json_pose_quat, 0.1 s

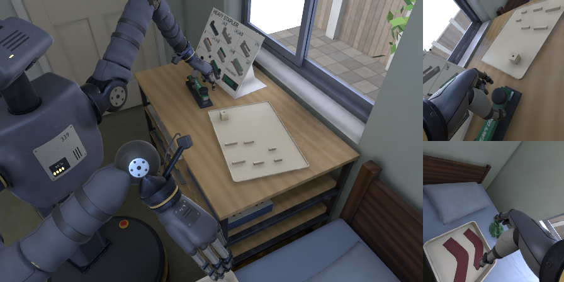R 610 -37 310, 0 0 -100, 100 0 0, 96, tips 15 -12 123, 21 106 124, 4 106 125, -13 107 122, -28 104 102. L 109 693 87, 0 0 -100, -94 -33 0, 49, tips 15 -3 125, 15 -91 126, 6 -43 74, -10 -40 66, -21 -39 59. Base. Camera 806 -273 880, -41 60 -69, 84 54 -3
{"right": {"position": [0.610, -0.037, 0.310], "rotation": [0.000, -0.707, -0.707, 0.001], "gripper": 0.096, "thumb": [0.015, -0.012, 0.123], "index": [0.021, 0.106, 0.124], "middle": [0.004, 0.106, 0.125], "ring": [-0.013, 0.107, 0.122], "little": [-0.028, 0.104, 0.102]}, "left": {"position": [0.109, 0.693, 0.087], "rotation": [0.001, -0.815, 0.579, 0.000], "gripper": 0.049, "thumb": [0.015, -0.003, 0.125], "index": [0.015, -0.091, 0.126], "middle": [0.006, -0.043, 0.074], "ring": [-0.010, -0.040, 0.066], "little": [-0.021, -0.039, 0.059]}, "base": [0.000, 0.000, 0.000]}

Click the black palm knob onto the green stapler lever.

{"right": {"position": [0.610, -0.038, 0.310]}, "left": {"position": [0.109, 0.692, 0.109], "thumb": [0.016, -0.003, 0.124], "index": [0.016, -0.091, 0.126]}}
